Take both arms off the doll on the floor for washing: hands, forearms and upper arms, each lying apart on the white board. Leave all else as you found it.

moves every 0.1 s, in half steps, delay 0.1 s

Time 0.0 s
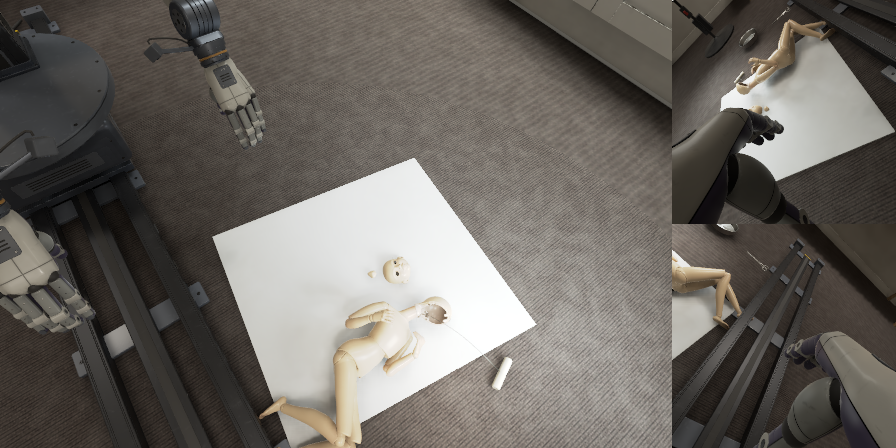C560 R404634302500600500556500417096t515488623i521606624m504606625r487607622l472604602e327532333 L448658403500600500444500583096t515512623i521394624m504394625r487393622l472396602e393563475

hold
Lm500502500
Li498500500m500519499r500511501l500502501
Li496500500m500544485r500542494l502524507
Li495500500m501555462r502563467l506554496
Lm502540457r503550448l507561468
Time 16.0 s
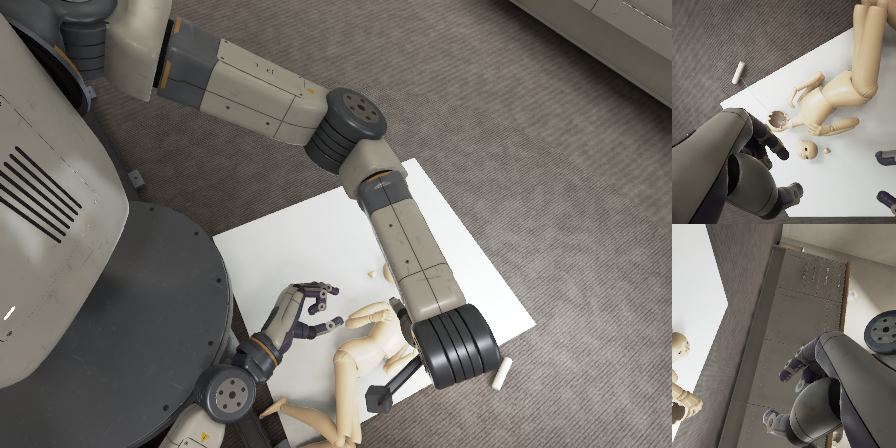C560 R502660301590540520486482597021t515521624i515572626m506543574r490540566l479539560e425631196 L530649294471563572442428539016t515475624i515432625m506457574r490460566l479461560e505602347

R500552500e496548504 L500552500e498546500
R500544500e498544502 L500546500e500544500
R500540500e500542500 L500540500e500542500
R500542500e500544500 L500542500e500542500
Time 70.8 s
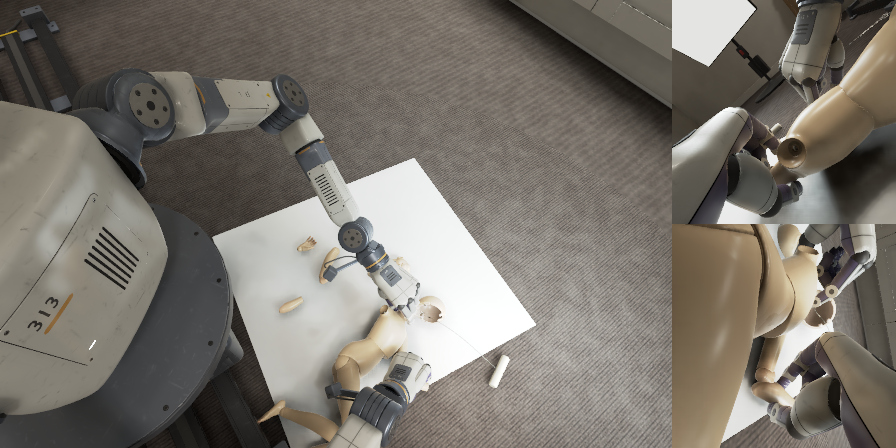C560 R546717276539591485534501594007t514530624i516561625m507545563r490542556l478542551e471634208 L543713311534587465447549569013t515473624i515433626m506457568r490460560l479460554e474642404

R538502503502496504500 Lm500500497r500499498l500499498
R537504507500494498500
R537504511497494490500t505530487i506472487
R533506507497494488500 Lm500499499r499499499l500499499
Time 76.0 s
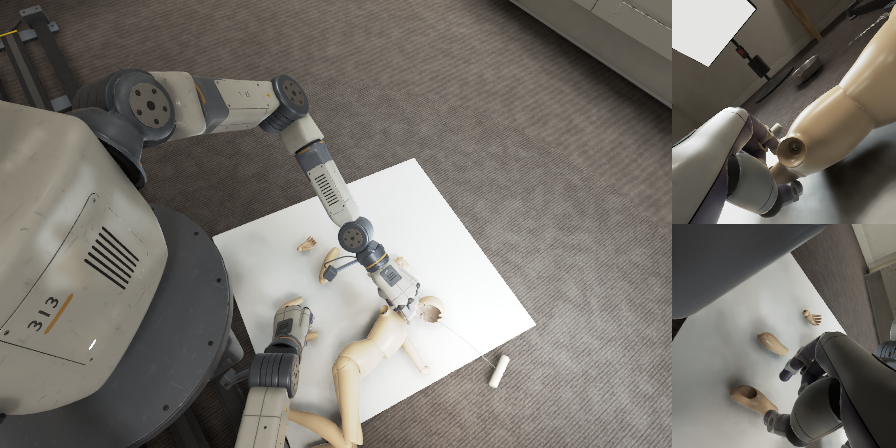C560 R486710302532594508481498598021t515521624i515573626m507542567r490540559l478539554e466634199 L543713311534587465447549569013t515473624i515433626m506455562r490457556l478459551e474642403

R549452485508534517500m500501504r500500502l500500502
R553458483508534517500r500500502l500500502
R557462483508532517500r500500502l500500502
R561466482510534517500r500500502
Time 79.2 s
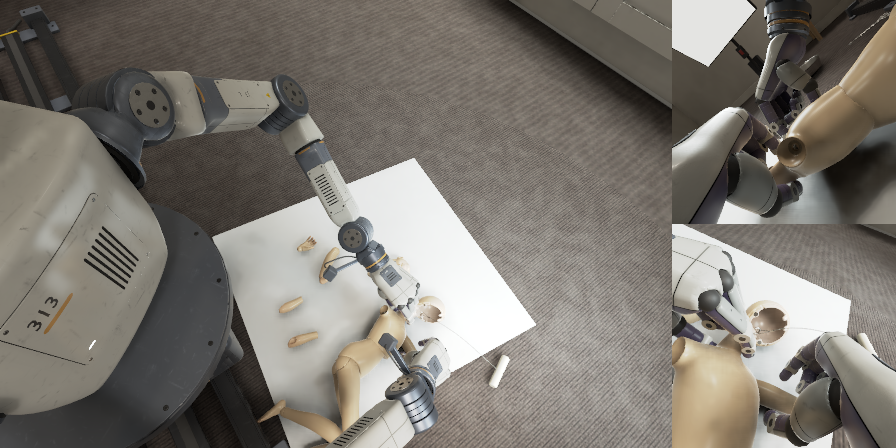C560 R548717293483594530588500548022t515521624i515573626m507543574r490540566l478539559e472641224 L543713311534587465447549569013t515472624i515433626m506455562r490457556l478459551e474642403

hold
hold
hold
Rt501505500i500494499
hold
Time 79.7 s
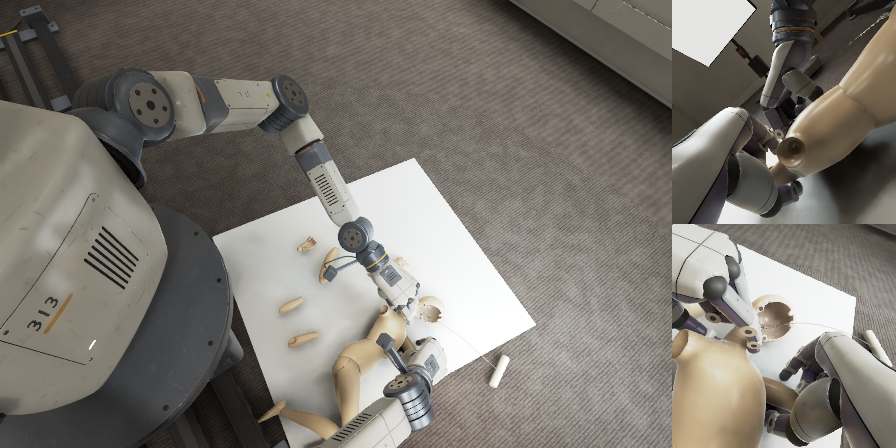C560 R547719294483594530588500548022t515521624i515573626m507543574r490540566l478539559e471643225 L543713311534587465447549569013t515473624i515433626m506455562r490457556l478459551e474642403

Ri499494500
Rt500504500i500496500
Ri500496500
Rt500504500i501495500
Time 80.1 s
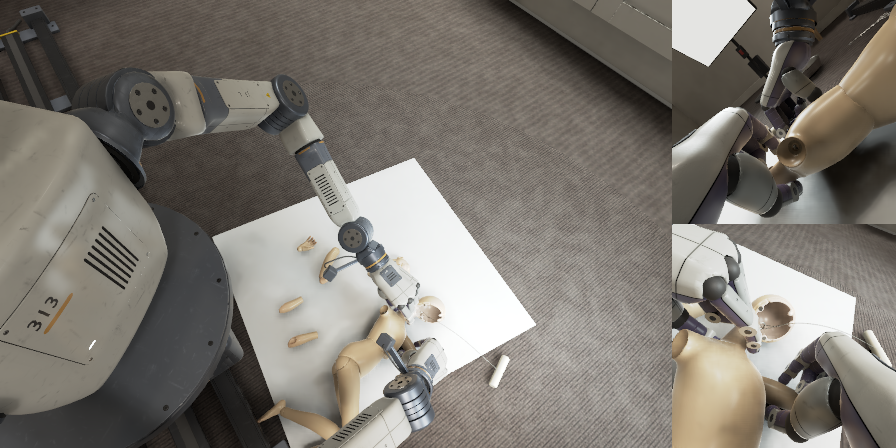C560 R547719293483594530588500548013t515526624i515566625m507543574r490540566l478539559e471642225 L543713311534587465447549569013t515473624i515433626m506455562r490457556l478459551e474642403

Rt500504499i501495499
Rt501515496i502484495m500500498r500501498l501500498
Rt502526490i504474489m500500497r500500497
Rt503530488i505471487m500500497r500500497l501501497
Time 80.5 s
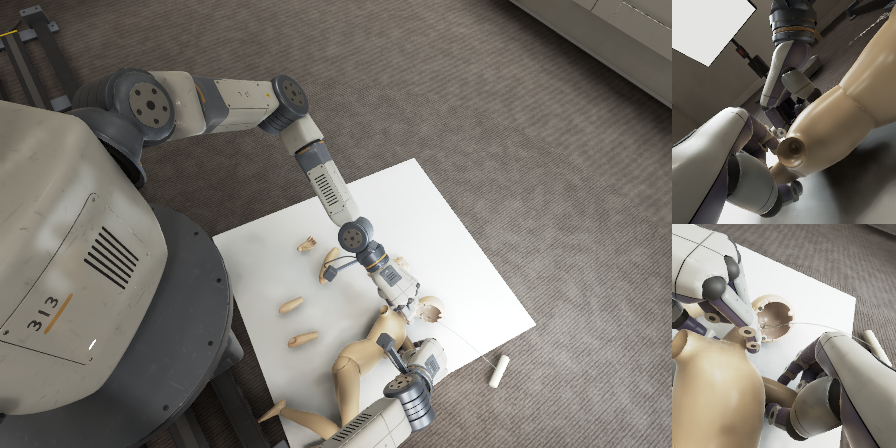C560 R547719293483594530588500548010t516529624i515564625m507543573r490540565l479539558e471642225 L543713311534587465447549569013t515473624i515433626m506455562r490457556l478459551e474642403

R498498504t503530488i506471487m500500497r500500497 L500500500
R497492508m500500497r500500497l501500498 L502500498
R495490511m500500497r500500497l500500498 L504502496
R493490513m500500497r500500497l500500498
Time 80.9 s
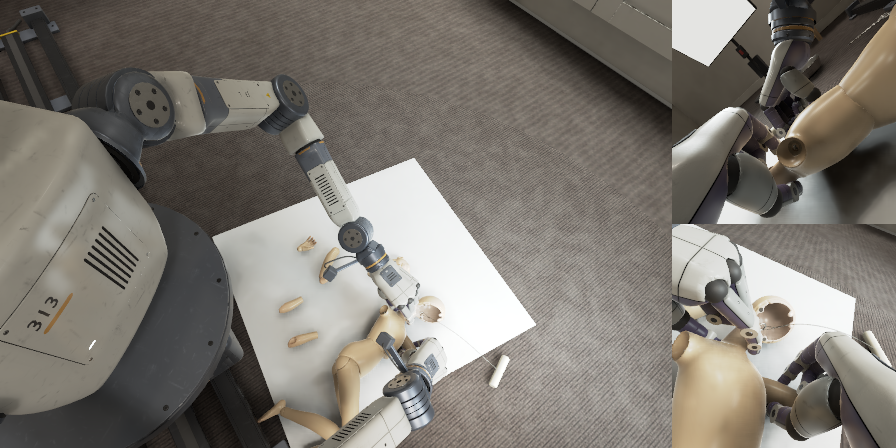C560 R547718294484594530588500548008t515530624i515564625m507544569r490540561l479540555e471642225 L543713311534587465446549569014t515473624i515434626m506455562r490457556l478459551e474642403

L502504496
Rm500500497r500501497l500501498
R495502509 L502500496
R498508502m500500497l500501498 L500496498
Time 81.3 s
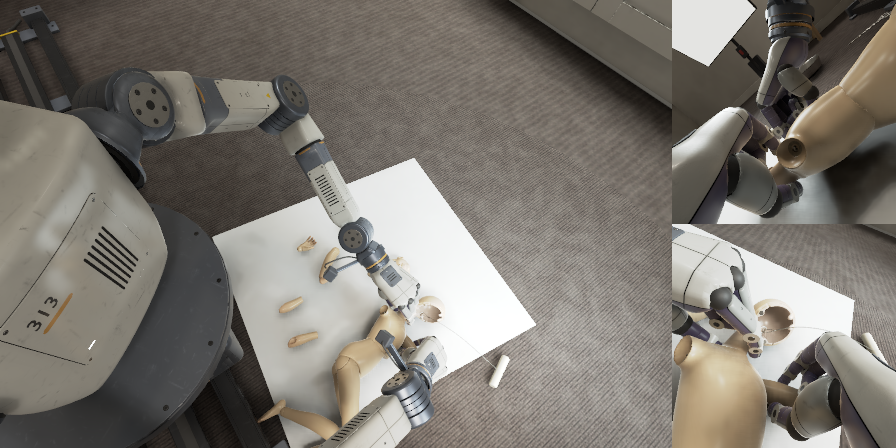C560 R547717294484594529588500547008t513530624i515564625m507544566r491541558l479540553e472642224 L543713311534587465446549569014t515473625i515435626m506455562r490457556l478459551e474642403

R500512500m500501498r499501498 L500490500
R500514498 L500484500
R500508498 L500478500
R500508496t505529488r500502499l500501499 L500474500
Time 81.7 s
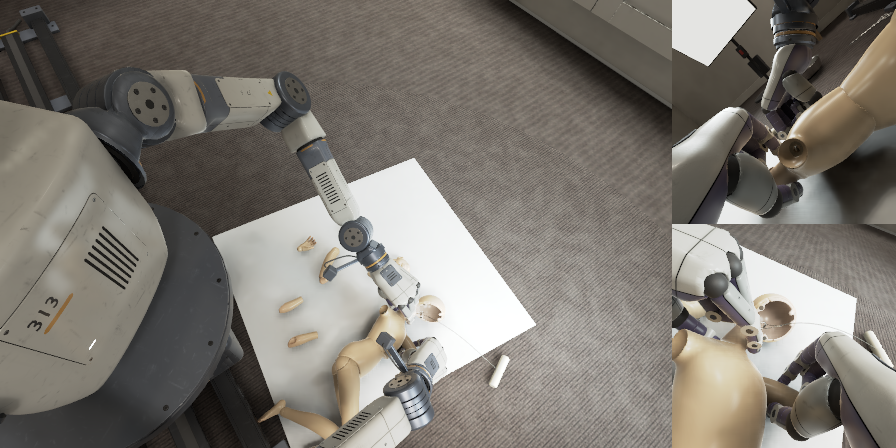C560 R547719294483594530588500548009t515530624i515563625m507545563r490542556l478541551e471643226 L543712311534587465446549569014t515474625i515435626m506455562r490457556l478459551e475641404

L500474502
L500474502
L500478502
hold
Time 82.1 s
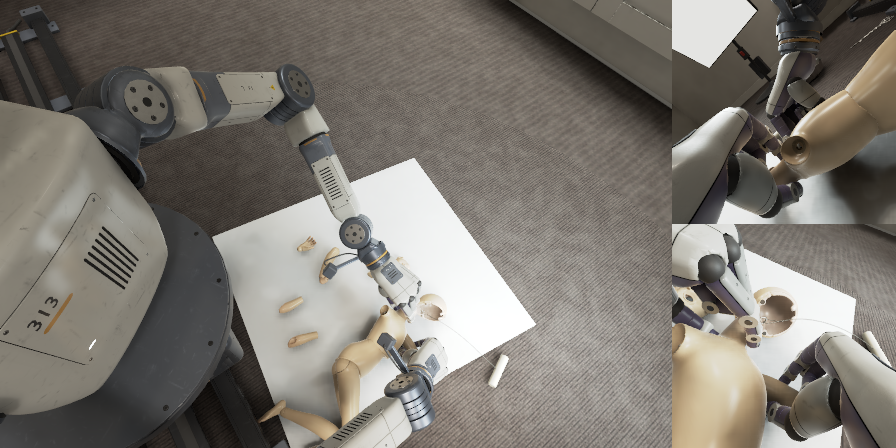C560 R547719294483594530588500548008t518530624i515562624m507545563r490543555l478542551e471643226 L543709311534587465446548569014t515474625i515435626m506455562r490457556l478459551e477637405

hold
hold
R496510498 L502496502
R494508503t500529489i505473489 L502502502i506530487
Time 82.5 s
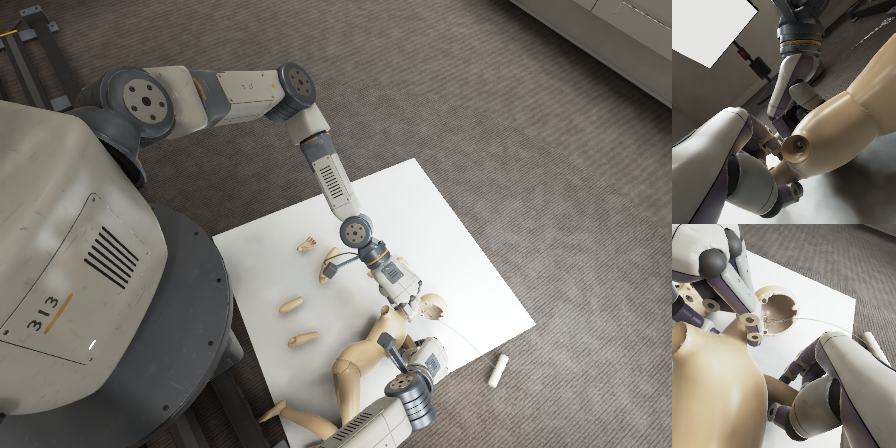C560 R548719294483594530588500548008t518530624i515562624m507545563r490543555l478542551e471643226 L543708311534587465446548569014t515474625i515435626m506455562r490457556l478459551e478636405

R493506507 L502508500
R491504509 L504508498
R491502511i505471487 L504508496
R489502513 L504508496
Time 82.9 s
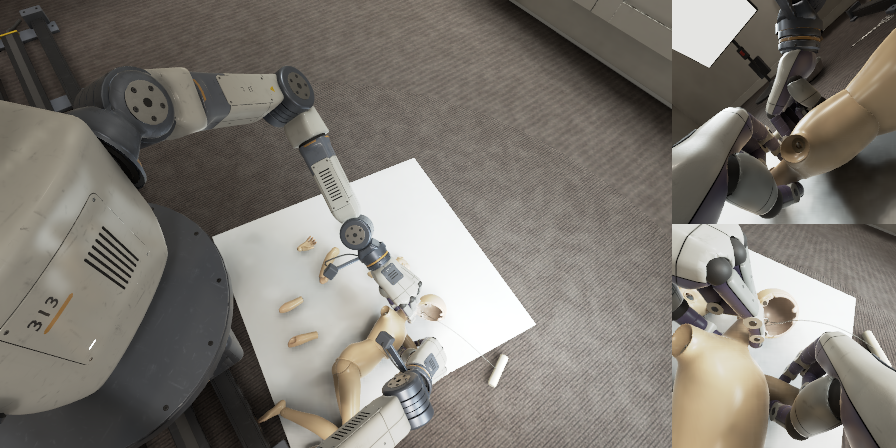C560 R547719294484594530588500548007t516532623i515565626m507545563r490543555l478542551e471643225 L544710311534587465446548569014t515475625i515436625m506455562r490457556l478459551e477638405

R489500515 L502510496
R489498513t503524490i505468486 L502514496
R487496511 L502516496i505527488
R487494509 L502520496
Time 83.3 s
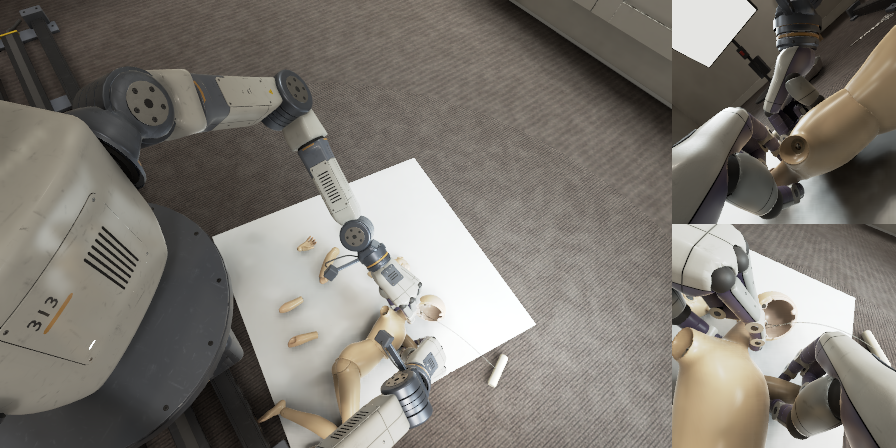C560 R547719294484594529588500547006t514534623i515566626m507545563r490543555l478542551e471643225 L544711311534587465446549569015t515475625i515437625m506455562r490457556l478459551e476640404

R489494511 L500522496
R489492511 L498522496
R491490511 Lt501465487i503525490
R495490507t503523491i506467485
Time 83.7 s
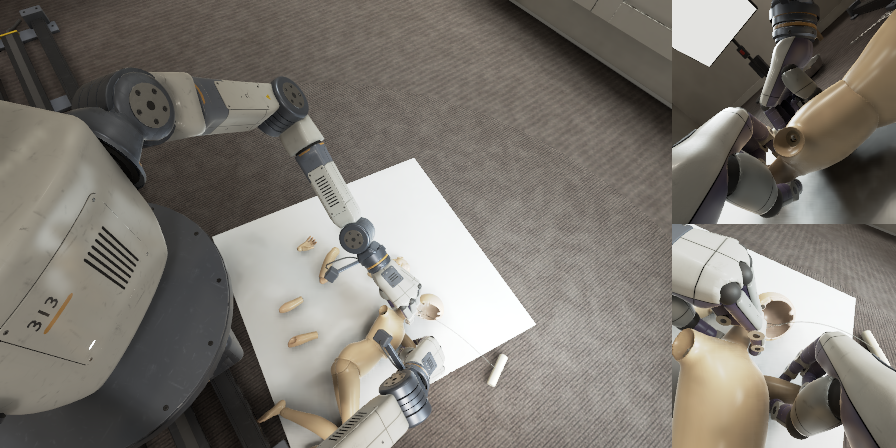C560 R546718295484594530588500547007t515533623i515565626m507545563r490543555l478542551e471642224 L544714311535587465446549569000t515465622i518446622m506455562r490457556l478459551e474643403

R504500498 L496494498t502476490
R510510495i506468486 L494486501
R507512493 L492480503
R505510491t502524491i504473489m500501499 L492480505
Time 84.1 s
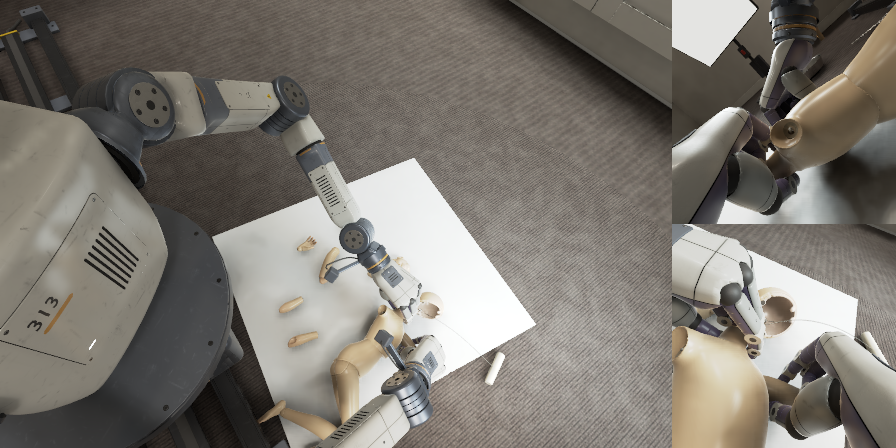C560 R547718295483594530588500548008t516530624i516562625m507545563r490543555l478542551e471643225 L544713311535587465446549568000t516464622i520445623m506455562r490457556l478459551e474643403

R503512488t502529488i504473488 L492478505
R503514488t502530488 L494478505t502477490i500520491
R504504496t501523490i503483492 L494482505
L496486504
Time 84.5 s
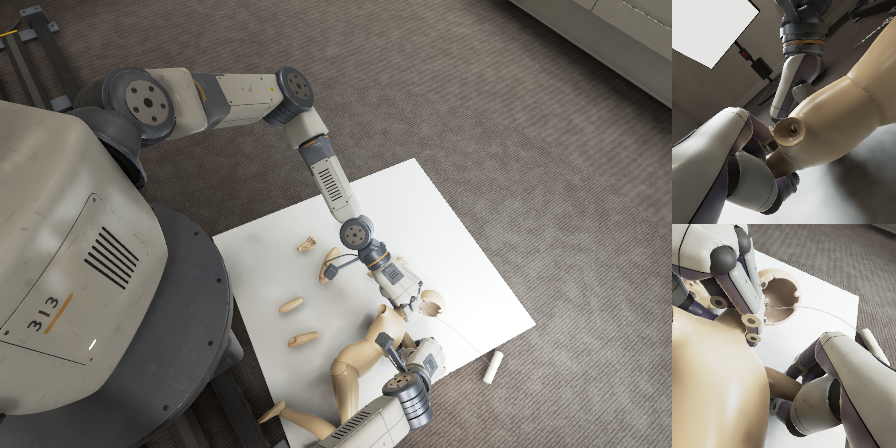C560 R547720294483594530587500548000t518539621i518550621m507546562r490543555l478542551e471643226 L544709310535587465446549569000t516463622i519444623m506454562r490457556l478459551e477638405

L497490506
Rt501522490
Rt501523490i502484492
hold
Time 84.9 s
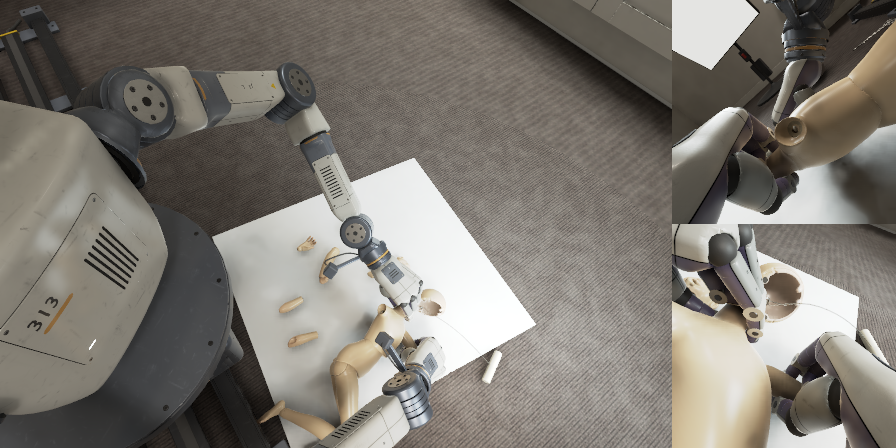C560 R547720294483594530587500548000t517539622i519550621m507546562r490543555l478542551e471643226 L544707310535587465447549569000t516463622i518444623m506454562r490457556l478459551e478636405

Lt504477490
R503500494t502524489 L499498506
R502498498e503494494 L498502504
R498498500e505494491 L500506504
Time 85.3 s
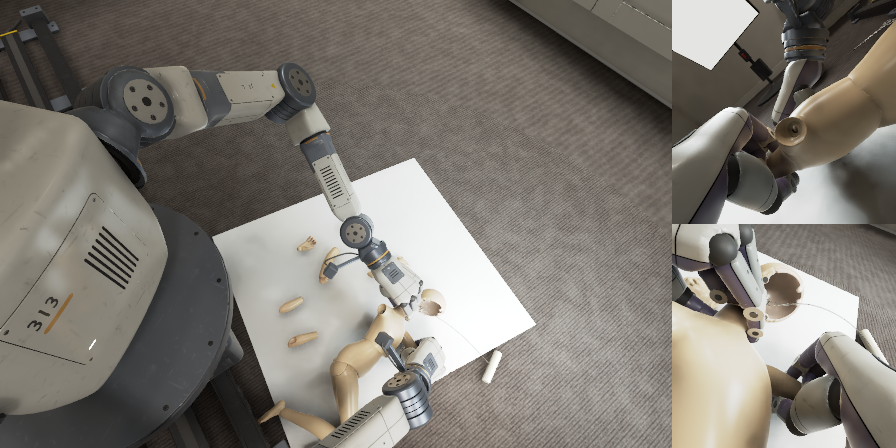C560 R547720294483594530587500548000t517539622i517550621m507546562r490543555l478542551e471643226 L544707310535587465447549569000t516463622i518444623m506454561r490457556l478459551e478636405

R494496505e503494492 L500508502
R493494507t502523490 L500510502
R493492511 L500514500
R493492513i503483492 L500516500
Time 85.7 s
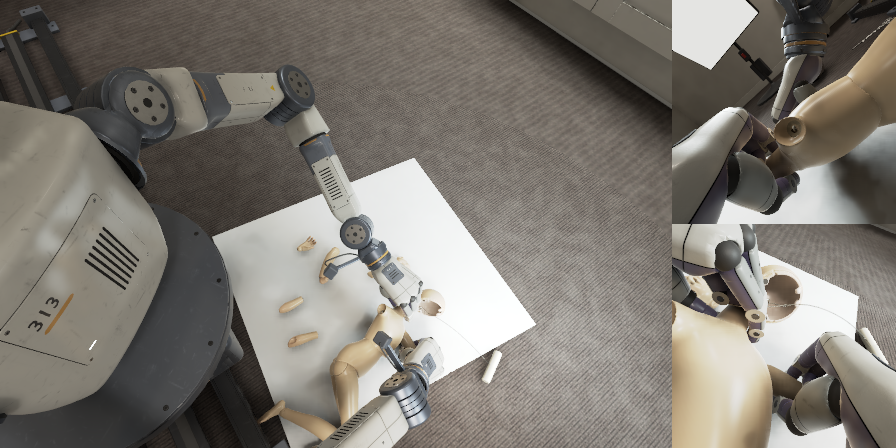C560 R546720294484594529588500548000t517539622i517551622m507546561r490543555l478542551e471642225 L544709311535587465447549569000t517464622i518445623m506454561r490457556l478459551e477637405

R493492513 L500514498
R493492513 L500512496
Rt504523489
L500510498
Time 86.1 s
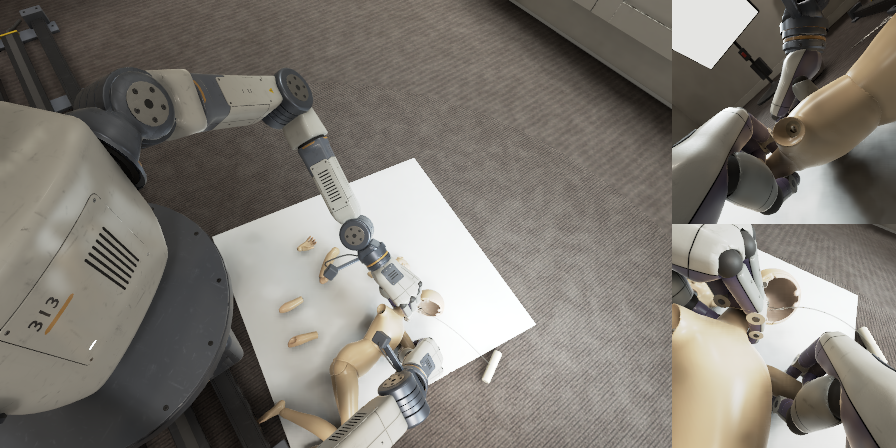C560 R545720294484594529588501547000t516540622i517552623m507546561r490543555l478542551e471642224 L544710311535587465447550569000t517464622i518446623m506454560r490457556l478459551e476639404

hold
hold
R499494512 L500500498
R503496510 L498492498
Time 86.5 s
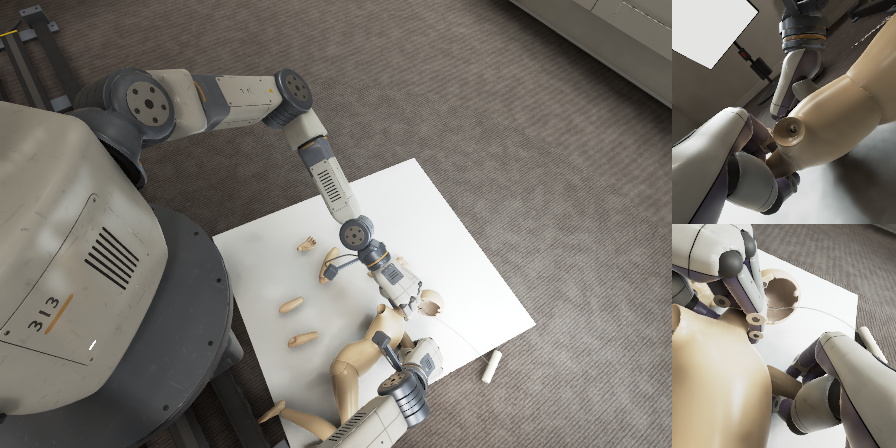C560 R545720294484594529588501547000t516540622i518552623m507546561r490543555l478542550e471642224 L544710311535587465447550569000t517464622i518446623m506454560r490457556l478459551e476639404

R507498507 L498488500
R508498503 L498484500
R508500501 L498482500
R508500497t504524489 L496480502
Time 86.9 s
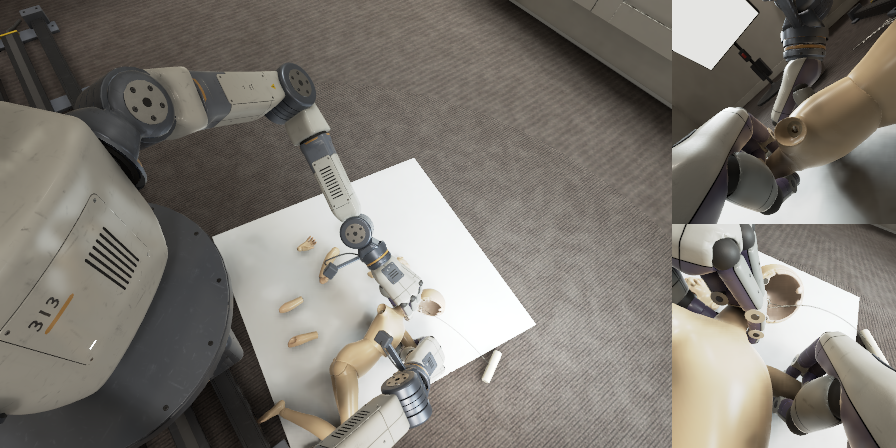C560 R546720295483594530588500548000t516539622i518550622m507546562r490543555l478542551e471643226 L544707310535587465447549569000t517464622i518445623m506454561r490457556l478459551e478637405

R508500495t504525488i502482491 L496484504
L496484504
hold
R505502493 L496490504t505476489i503519491
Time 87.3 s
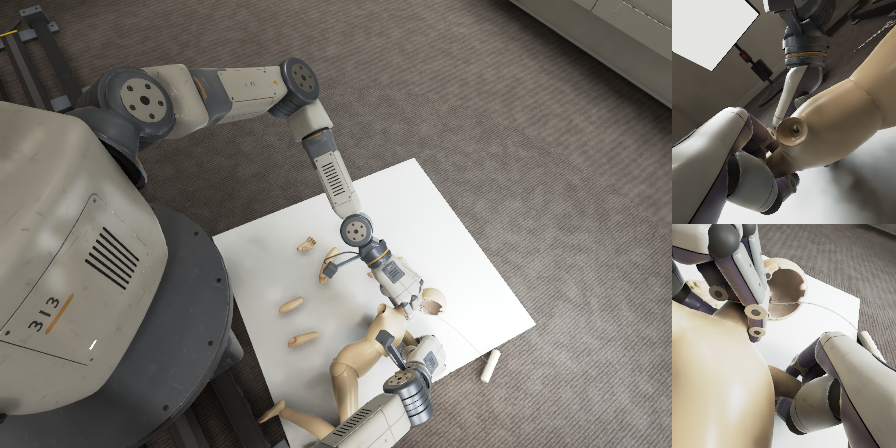C560 R547720295483594530587500549000t518540622i519550622m507546562r490543555l478542551e472643227 L543705310535587465447549569000t516464622i517445623m506454561r490457556l478459551e480634406

Ri502482491
hold
Rt504524489 Lt505477490i503518492
hold
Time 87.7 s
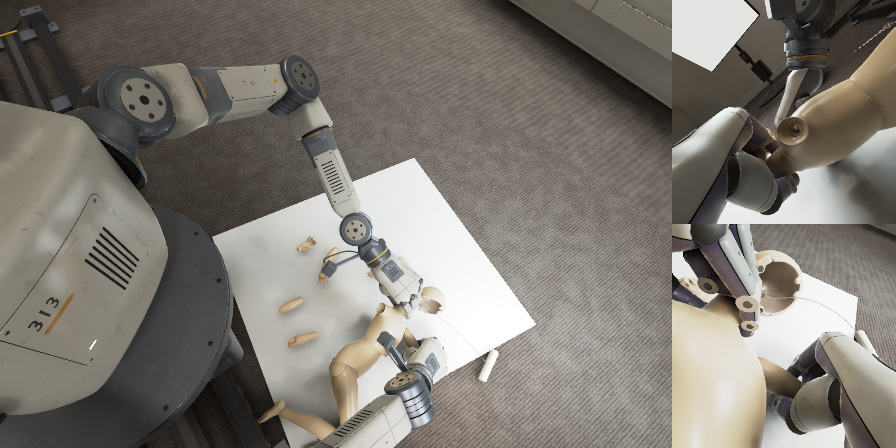C560 R548720294483594530588500548000t518541622i518551623m507546562r490543555l478542551e472643227 L543705310535587465447549569000t516464622i516445623m506454561r490457556l478459551e480633406

R502498498
R505498493 L496494500i498520490
R511498485 L496494498
R514496479498500498500 L498496498t501475489m500501501
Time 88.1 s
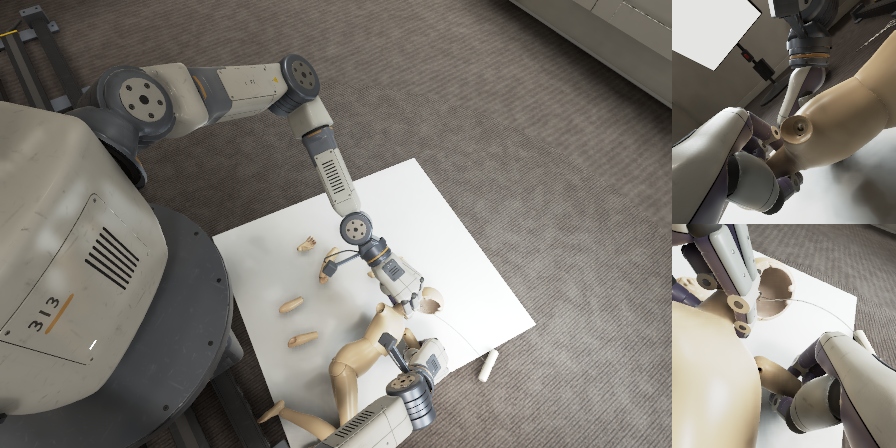C560 R548720294483594530588500548000t518541622i517551623m507546562r490543555l478542551e472643227 L543704311535587465446549569000t519464622i519446623m506454562r490457556l478459551e480632406

R516494474496500496500 L502502500i502517492
R516490474493500495500 L504512502
R512486477489500495500t503524489i504480490 L504520502
R506478481488500495500 L502528498t500476490i497519491
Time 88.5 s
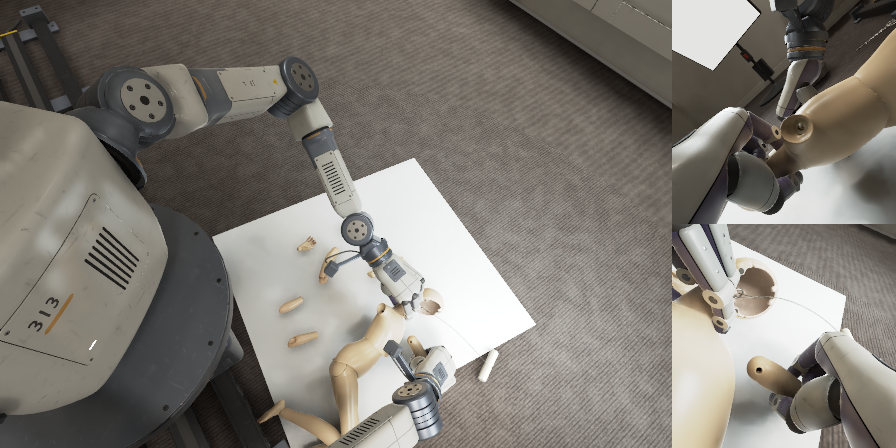C560 R552719289486595527588500548000t518541622i517551623m507546562r490543555l478542551e472642226 L544706311535587465446549569000t522464622i524446623m506454562r490457556l478459551e479634406

R501472486487500493500 L500532496e473546486
R495468492487500493500 L502534498e465554485
R491468495489500495500 L504528498t502476489i501518491e460556482
R494470497494500497500 L506522497e456560480
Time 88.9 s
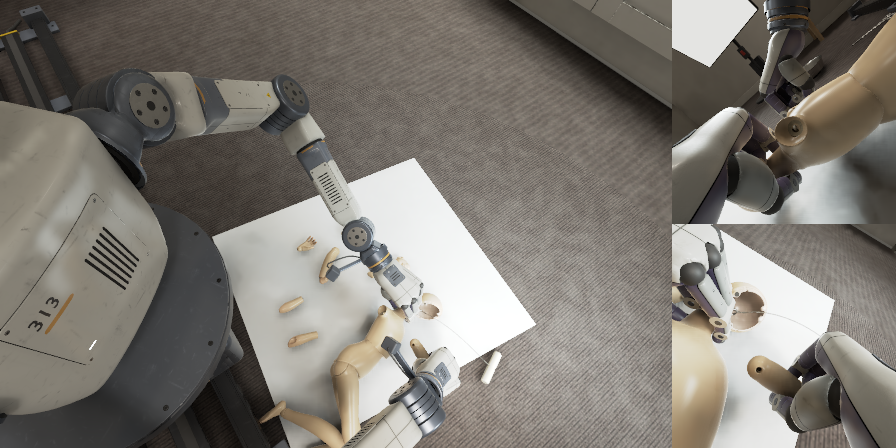C560 R552713286490598518588500548000t518541622i517551623m507546562r490543555l478542551e474637220 L545712310534587465446549569000t519464622i518446623m506455562r490457556l478459551e474642403

R496476496496500496500 L504518500i502516493e449558474
R496486500 L504514502e451554474
R498492498 L503514506t502477490
R500498500500500502500
